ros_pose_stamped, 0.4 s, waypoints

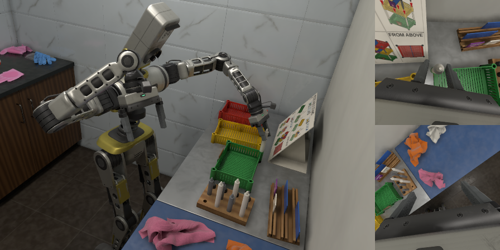R 408 -331 442, 42 -7 -91, -17 -98 0, 110. L 562 351 161, 58 -1 -81, -2 -100 0, 40. Base. Camera 920 -898 936, -47 71 -52, 80 59 9
right_pose: {position: {x: 0.4078, y: -0.3309, z: 0.4419}, orientation: {x: 0.973, y: -0.085, z: 0.215, w: 0.018}}
right_gripper: {position: 0.1100}
left_pose: {position: {x: 0.5615, y: 0.3513, z: 0.1606}, orientation: {x: 0.952, y: -0.009, z: 0.304, w: 0.001}}
left_gripper: {position: 0.0396}
base: {forward: 0.0000, left: 0.0000, turn_left: 0.000}

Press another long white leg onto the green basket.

right_pose: {position: {x: 0.4076, y: -0.3311, z: 0.4418}, orientation: {x: 0.973, y: -0.085, z: 0.215, w: 0.018}}
left_pose: {position: {x: 0.5732, y: 0.3257, z: 0.2206}, orientation: {x: 0.953, y: -0.009, z: 0.302, w: 0.001}}
left_gripper: {position: 0.0656}
